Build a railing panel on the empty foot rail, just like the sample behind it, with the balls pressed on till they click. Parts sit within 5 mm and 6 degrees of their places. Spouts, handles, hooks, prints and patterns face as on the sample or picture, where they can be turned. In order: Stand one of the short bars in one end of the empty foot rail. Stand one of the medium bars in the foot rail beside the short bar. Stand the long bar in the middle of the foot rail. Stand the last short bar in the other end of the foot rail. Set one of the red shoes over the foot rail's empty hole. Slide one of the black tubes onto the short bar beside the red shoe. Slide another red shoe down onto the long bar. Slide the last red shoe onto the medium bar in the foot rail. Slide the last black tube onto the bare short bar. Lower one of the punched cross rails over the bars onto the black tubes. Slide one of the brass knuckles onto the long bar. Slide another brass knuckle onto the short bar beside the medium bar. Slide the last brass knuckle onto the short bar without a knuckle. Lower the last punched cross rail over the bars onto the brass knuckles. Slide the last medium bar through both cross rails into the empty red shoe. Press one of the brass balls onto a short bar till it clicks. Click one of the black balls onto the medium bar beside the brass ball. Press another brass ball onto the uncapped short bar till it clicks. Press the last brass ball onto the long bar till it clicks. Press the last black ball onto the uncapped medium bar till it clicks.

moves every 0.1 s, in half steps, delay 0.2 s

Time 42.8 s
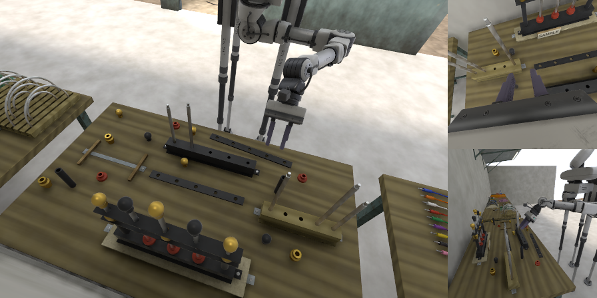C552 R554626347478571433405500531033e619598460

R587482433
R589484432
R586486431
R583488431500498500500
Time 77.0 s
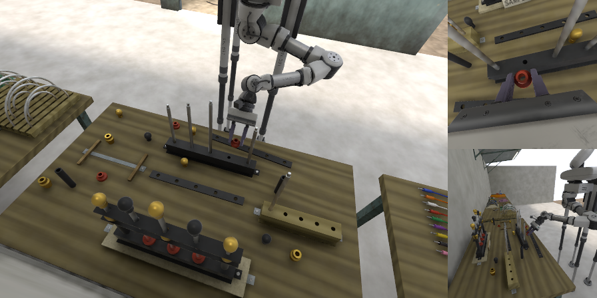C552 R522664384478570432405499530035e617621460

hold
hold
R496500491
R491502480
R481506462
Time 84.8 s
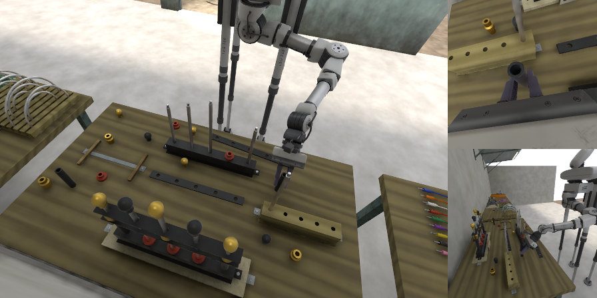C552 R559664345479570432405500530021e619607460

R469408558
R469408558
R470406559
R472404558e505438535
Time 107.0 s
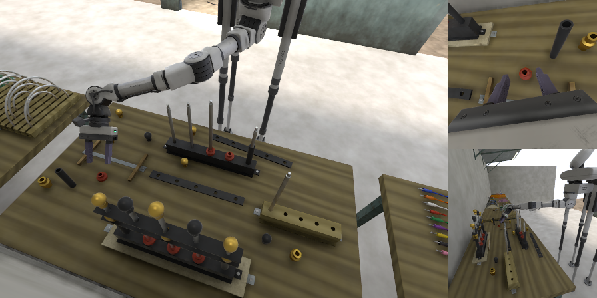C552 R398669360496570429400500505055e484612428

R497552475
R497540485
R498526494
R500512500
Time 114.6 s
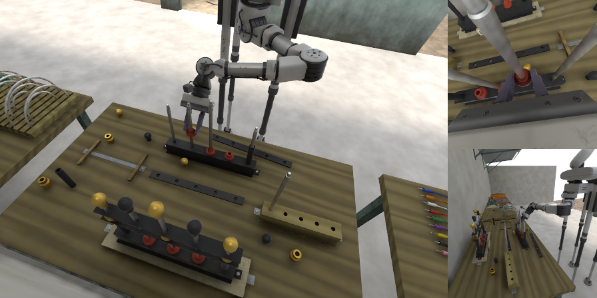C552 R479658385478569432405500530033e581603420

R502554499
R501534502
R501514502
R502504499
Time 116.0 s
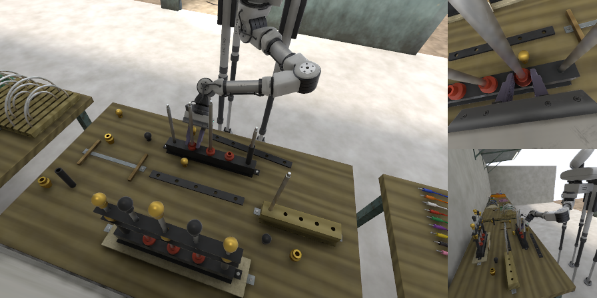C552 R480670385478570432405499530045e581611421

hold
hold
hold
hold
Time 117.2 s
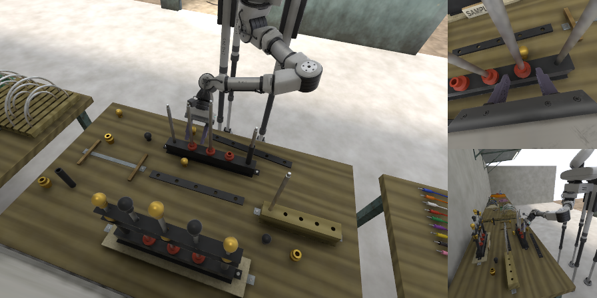C552 R482667392478570432405499530054e582609421

R471486525500490500500
R472492509500492500500
R484496501
hold
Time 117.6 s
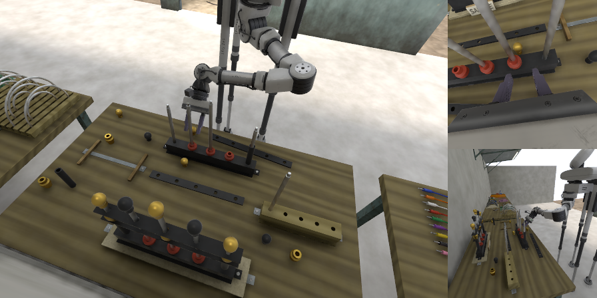C552 R477665399482570431403499524041e574611417

hold
hold
B500499500
B501494500
B502487500
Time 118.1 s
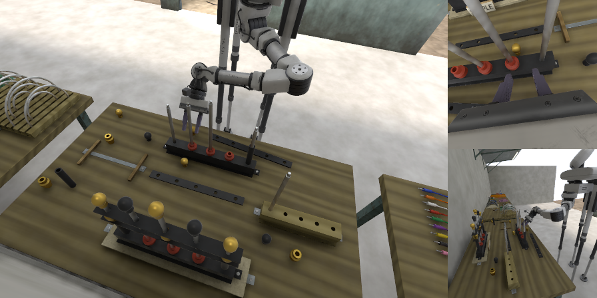C552 R476664399483570431403499523041e573611417

B503480500
B504474500
B505469500
B506464500
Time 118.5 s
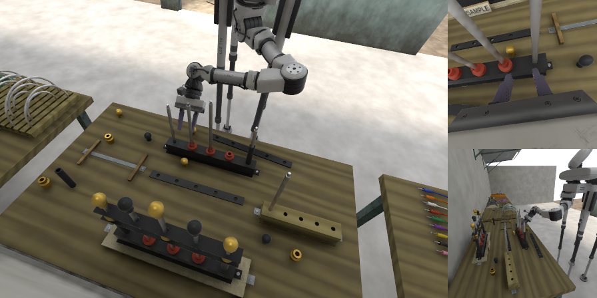C552 R467664400482570431403499524041e565611418

B507461500
B507459500
B507458499
B506458499
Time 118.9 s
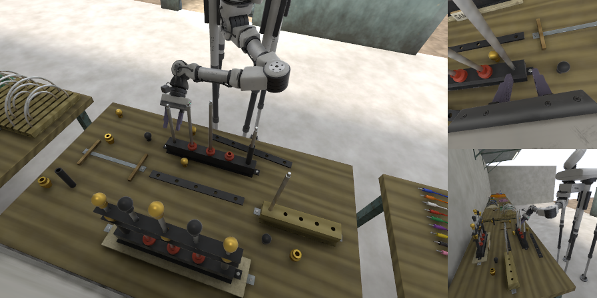C552 R450664402483570431403499524041e549611420

B506459500
B506462500
B506466500
B505471500
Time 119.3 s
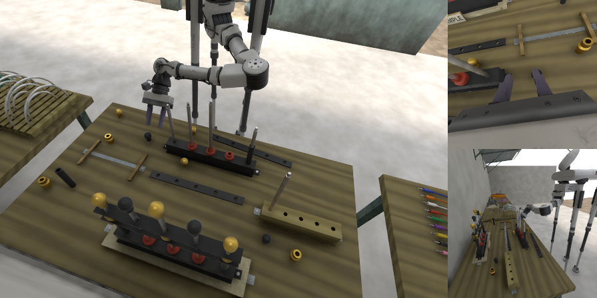C552 R433664405483570431403499524041e532611423

B504476500
B502483500
B501489500
hold
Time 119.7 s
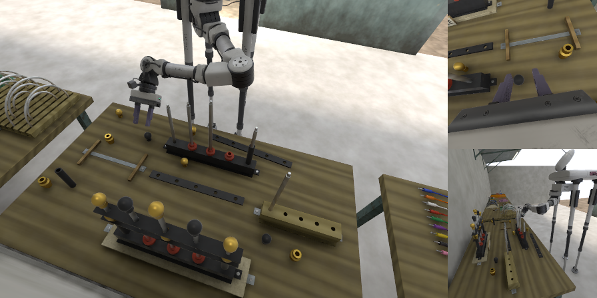C552 R425664406483570431403499524041e522611424

hold
hold
hold
hold
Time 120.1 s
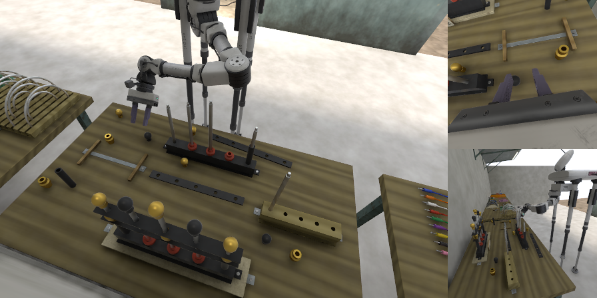C552 R424664406482570431403499524041e521611425

R499500498
R490500492500498500500
R479498483499496498500
R459500468497496499500
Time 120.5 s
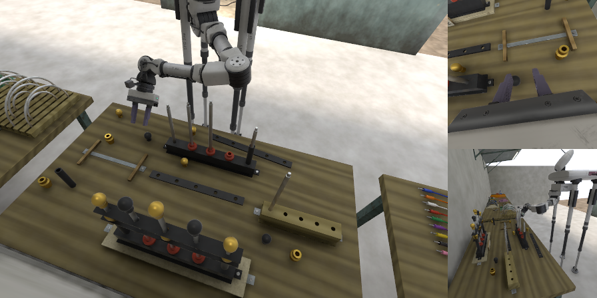C552 R422664406483570430403499523041e520611424

R441502453497496499500
R428502438498496501500
R424500428
R426496424500496500500e429498485
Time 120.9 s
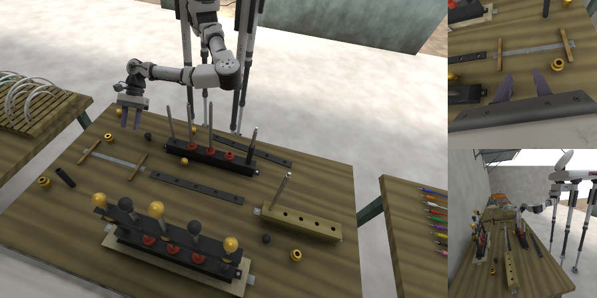C552 R410664395485569429402500520041e508613421

R426490424500492500500e420492487
R426484424500490500500
R426482424500488500500
R431480421500486500500
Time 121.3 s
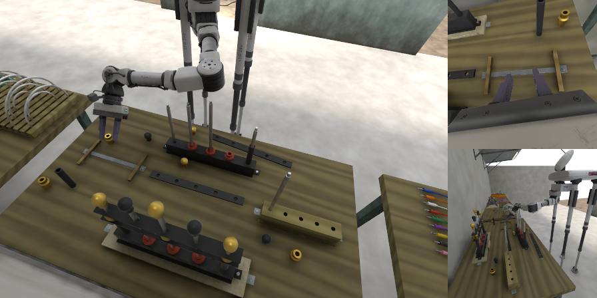C552 R394662379490569429401500514041e492612418

R433480417500484500500
R437480415500484500500
R444484415500484500500
R458494425500486500500
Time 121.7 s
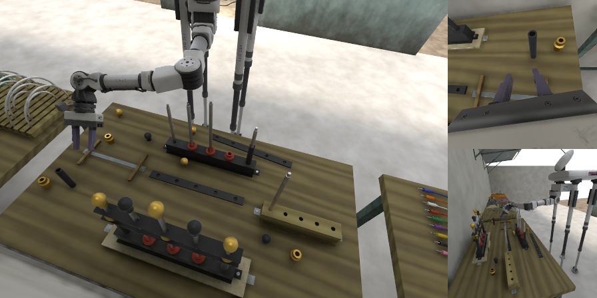C552 R381658362498570429400500502041e473611419

R471502440498490501500
R484506462
R494506480498498501500
hold
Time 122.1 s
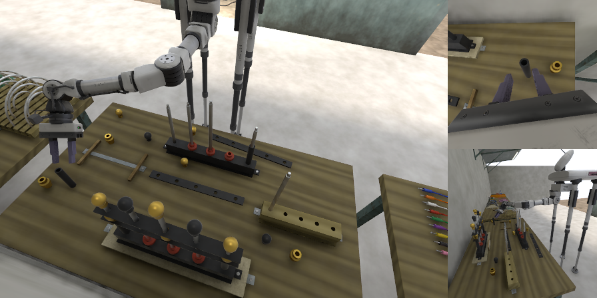C552 R375659352503570429400500496041e459611422

hold
R502500499
hold
hold
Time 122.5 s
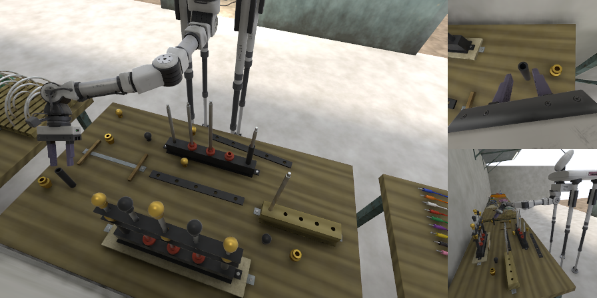C552 R375659351503570429400499496041e459611422

hold
R499506496
R498516489
R496532481
R496544473
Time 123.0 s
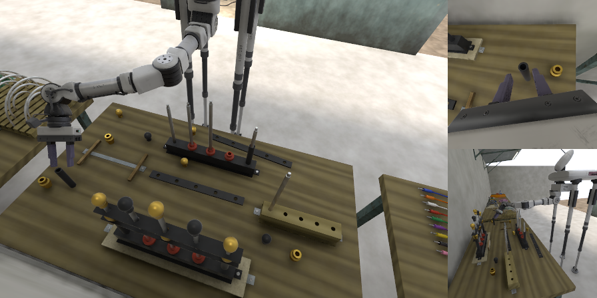C552 R375661350503570429400499496041e458612422

R498552472
R499552477
R500540486
R499526496
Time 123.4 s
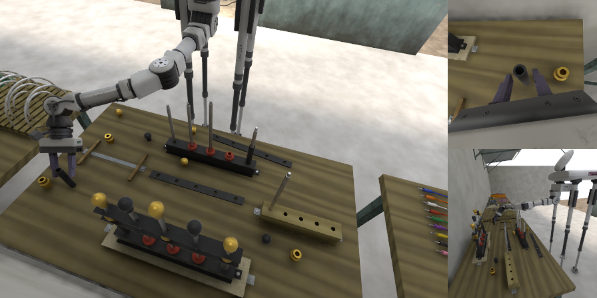C552 R375670344503570429400500495041e454617425

R499510498
R500504500
hold
R500500500500500500460
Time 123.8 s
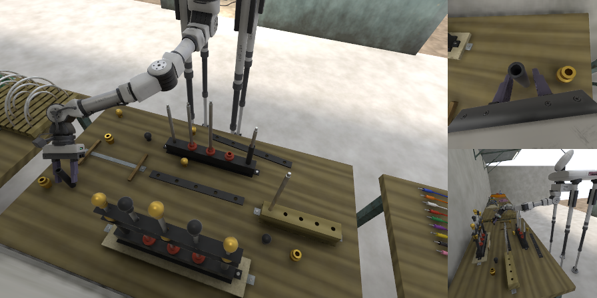C552 R374674344503570429400499496041e453619425

R500500500500500500460
R500500500500500500460
R500500500500500500465
hold
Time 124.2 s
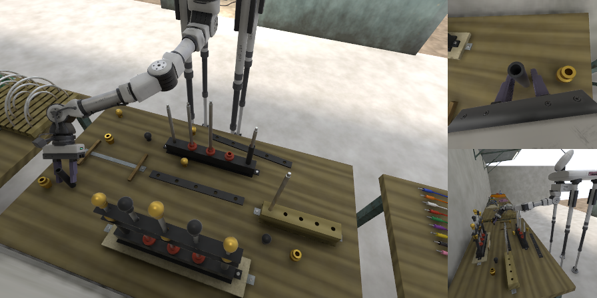C552 R374674344503570429400499496021e453619425

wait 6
R500488500
R501472502
R512444507500498500500
R525424515500496500500
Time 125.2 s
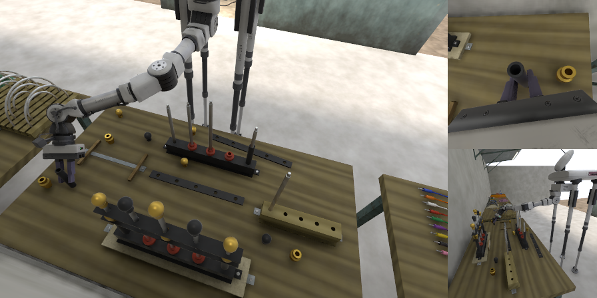C552 R374672344503570429400499496021e453618425

R541416528500496500500
R557420536500496500500
R569426545500496500500
R574434548500496500500
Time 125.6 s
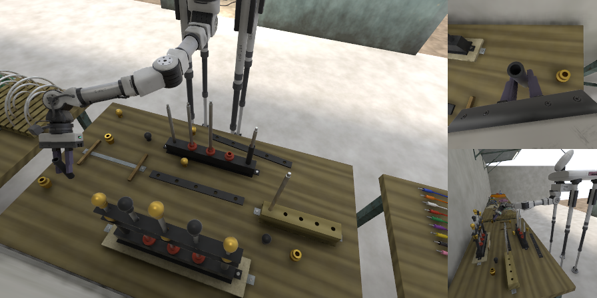C552 R382656349504570428400499493021e465610420

R577440552
R579446555502500499500
R582450556502502499500
R585454556502504499500e598470505
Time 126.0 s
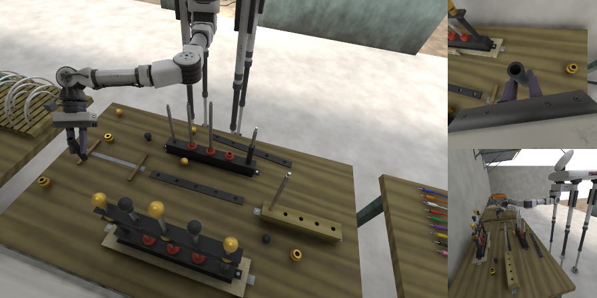C552 R396644358505569428400499492021e484603418

R585456556502506499500e600470511
R585458556503506501500
R585460556502508499500
R585458556500508500500
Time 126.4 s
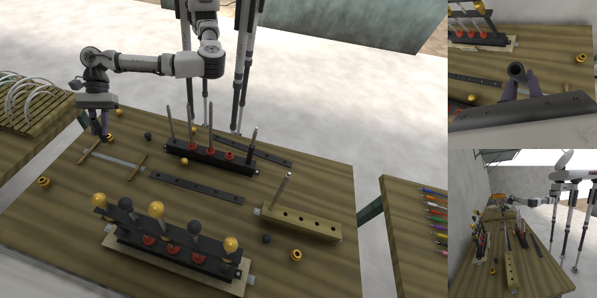C552 R413635370502570429400499496021e504598420

R586458555500510500500
R585456553500510500500
R584456552500512500500
R584454552500514500500
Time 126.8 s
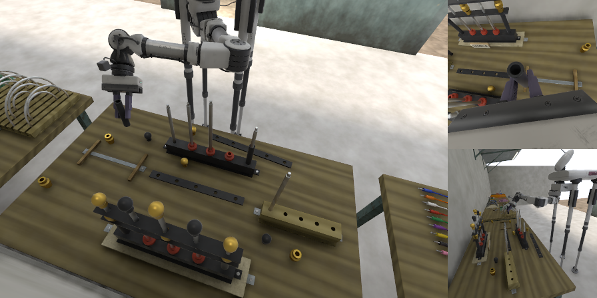C552 R433625383497570428400499504021e525595427

R584450549500516500500
R583450550500516500500
R582450548500516500500
R580452547500518500500
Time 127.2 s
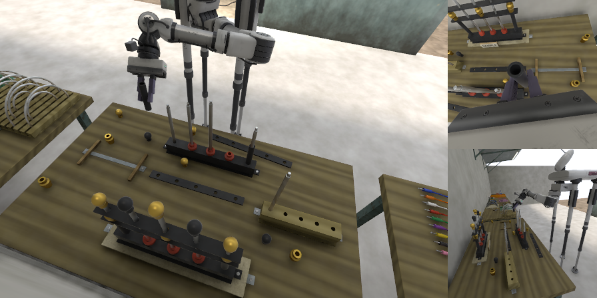C552 R450615393489569429401499515021e545594440

R572460541502518499500
R559472533503516501500
R538488520501512502500
R522502507500508500500
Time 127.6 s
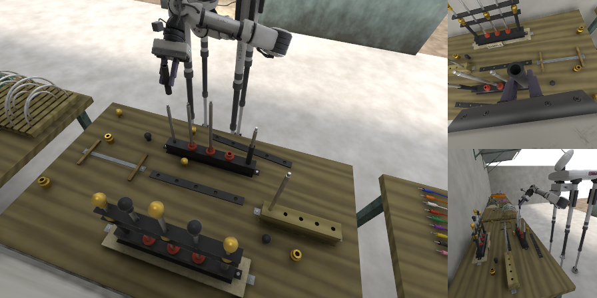C552 R464608401482570431403500525021e560598456

hold
hold
hold
hold
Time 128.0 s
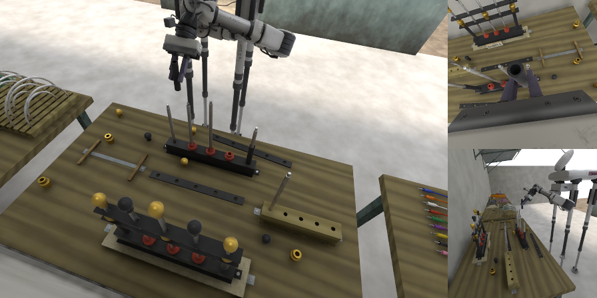C552 R468608403478570432405500530021e563601460

hold
R495500493
R491502484
R480504468
R474506455
R472510452
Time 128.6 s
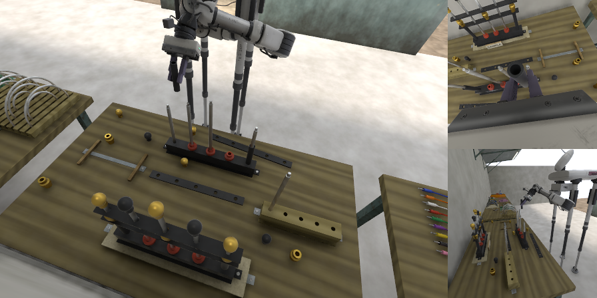C552 R467608401478570432405500530021e561600457

R475512457
R482514474
R492516488
R498514497
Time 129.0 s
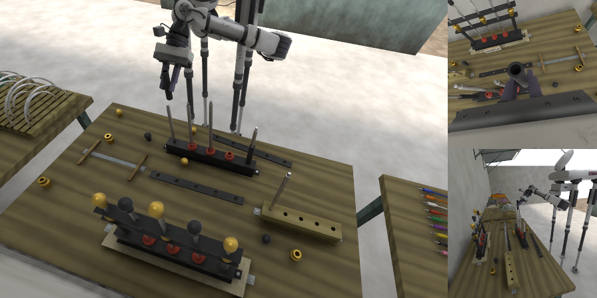C552 R461610391479570432405500530021e556600451

R500514500
R501514502
R501516502
R500516500
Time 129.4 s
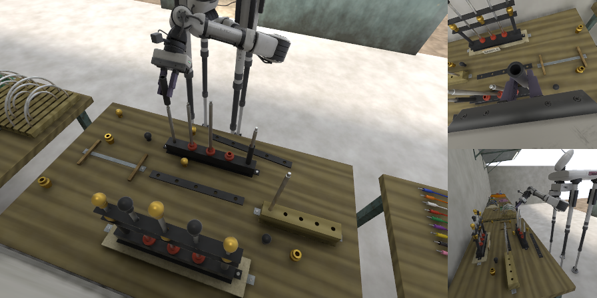C552 R460614390478570432405500530021e556602451

R500514500
hold
hold
hold
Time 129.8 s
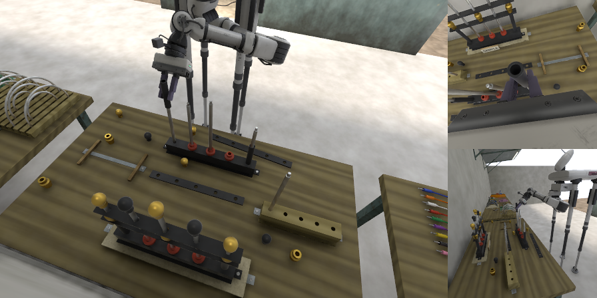C552 R461616390478569431405500530021e557604452

R500498500
R500494500
R498492497
R498494497
R498500497
